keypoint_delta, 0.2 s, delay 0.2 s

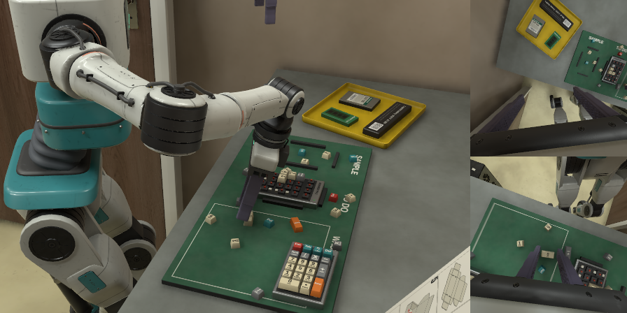R 25 733 979, -25 97 2, 10 0 100, 43. L 77 480 1460, 0 100 0, 15 0 -99, 128. Base. Camera 1580, 0 53 85, 100 -1 0

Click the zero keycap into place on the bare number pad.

R500512500501499517498499482 L500500500 B500500500
